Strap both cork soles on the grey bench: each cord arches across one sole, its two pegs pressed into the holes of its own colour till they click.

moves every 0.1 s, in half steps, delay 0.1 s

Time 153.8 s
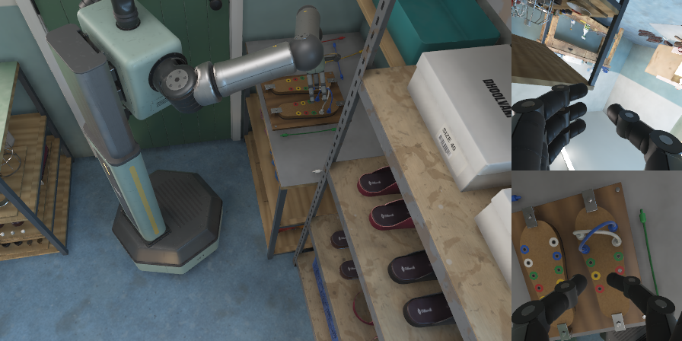C557 R571784538524597504501504400021t500480645i523603629m500519647r477602629e540686467 L342858534428506431568530433022t500521645i523481647m500481647r477481647e394779597

R479498561500490500500 B497495476
R477498559502490500500e486498555 B498496476
R477498559502490498500 B498496477
R479496559500490498500 B498496478
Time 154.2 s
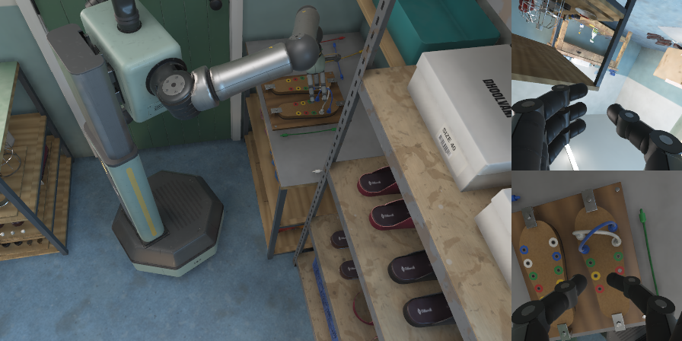C557 R571784537524597504500504400021t500480645i523603629m500519647r477602629e536686468 L346858537423506437562530427022t500521645i523481647m500481647r477481647e405779595

R480500557500492500500 B497496478
R482498553500492500500 B498497479
R482496551500492500500 B498497480
R482498549502492500500 B498497481
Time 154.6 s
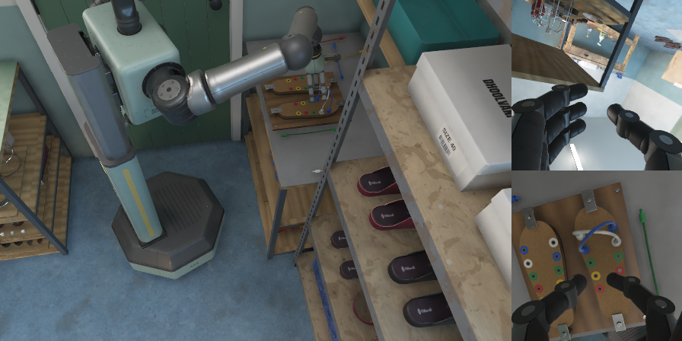C557 R571784538524597504501504400021t500480645i523603629m500519647r477602629e532687469 L350858539419506442557530423022t500521645i523481647m500481647r477481647e412779593

R482500547502492500500 B498496482
R484498541500494500500 B499497483
R486498535500494500500 B499497485
R488498536500494500500 B498498485
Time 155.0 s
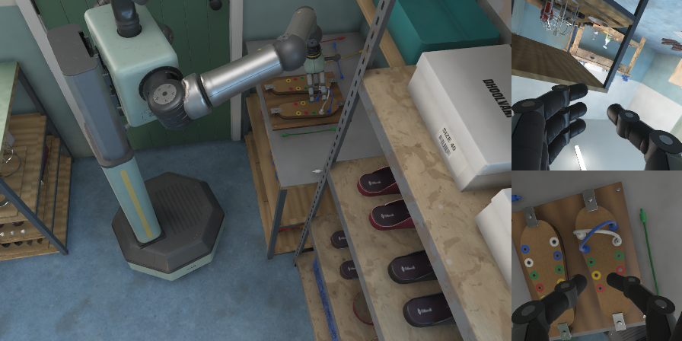C557 R571784538524597504500504400021t500480645i523603629m500519647r477602629e529689469 L353858541416506447553530420022t500521645i523481647m500481647r477481647e418779592

R489498532500494498500 B498498487
R489498528 B499498489
R491498522500496500500 B500498491
R493500518 B499498492
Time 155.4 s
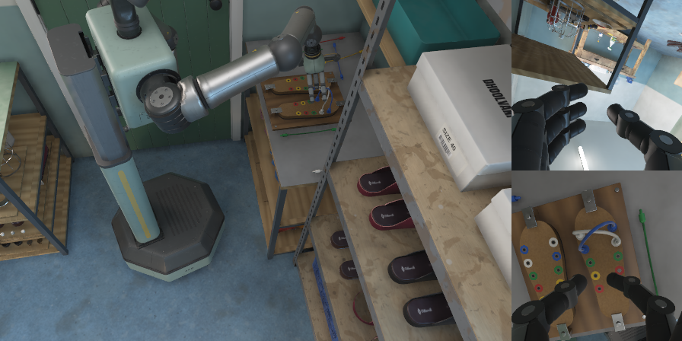C557 R571784538525597504501504400021t500480645i523603629m500519647r477602629e526689469 L355858542414506449550530419022t500521645i523481647m500481647r477481647e421779590

R493500514502498500500 B499499493
R494498510 B500499495
R496496504500498500500
hold
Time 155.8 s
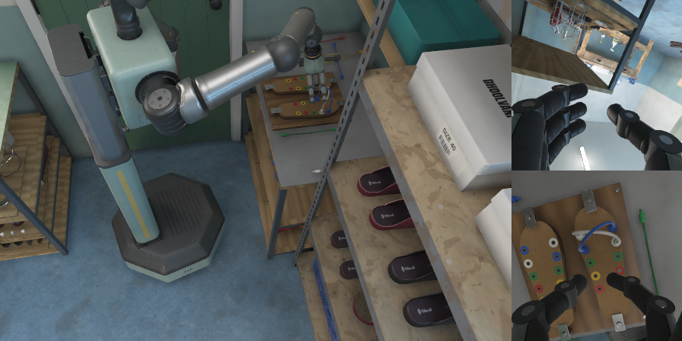C557 R571784537525597505500505400021t500480645i523603629m500519647r477602629e525690469 L356858542413506451548530418022t500521645i523481647m500481647r477481647e423779589

hold
R498498498
hold
hold
hold
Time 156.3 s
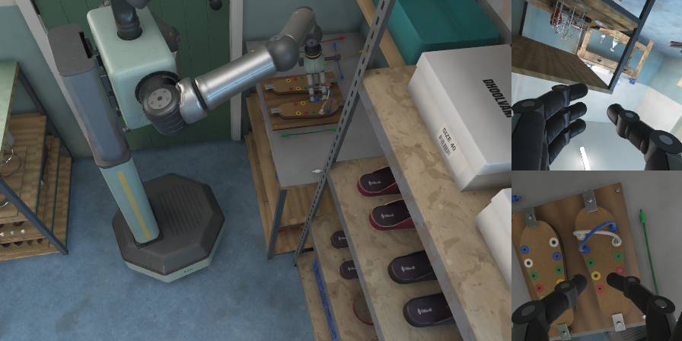C557 R571784538524597504501504400021t500480645i523603629m500519647r477602629e525690470 L356858542413506451548530418022t500521645i523481647m500481647r477481647e423779589

L500502498
R498496498e498506502 L500510498e502510498
Re496510502 L498516498e502518502
Re496514502 L498522498e502526502
Re496516500 L500528500e502530500
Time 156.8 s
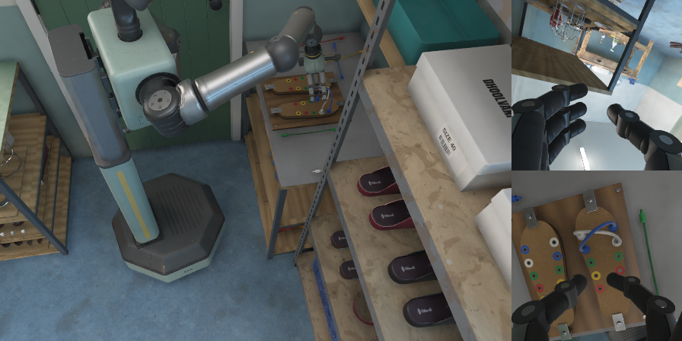C557 R571784538524597504501504400021t500480645i523603629m500519647r477602629e524691469 L356861542413506451548530418022t500521645i523481647m500481647r477481647e423782589

Re494518500 L500534498e502536500
Re494520502 L498538498e502538500
Re492520502 L498538498e502540500
Re492520502 L500538500e500540500
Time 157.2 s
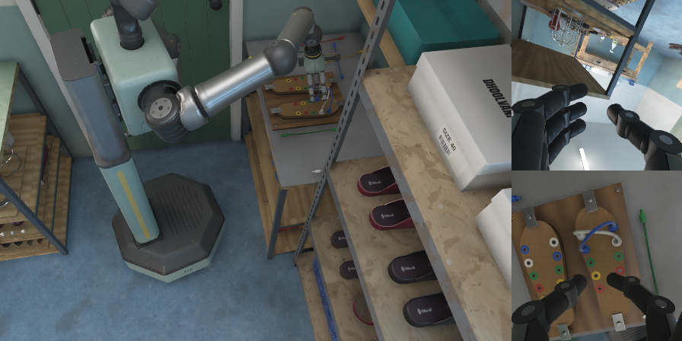C557 R571784538524597504501504400021t500480645i523603629m500519647r477602629e523695469 L356869542413506451548530418022t500521645i523481647m500481647r477481647e423791589

R496498496e492522502 L500536500e500538502
Re492520504 L500532498e502534502
Re494520504 L500528498e502530500
R500498498e494516504 L500522498e502524498
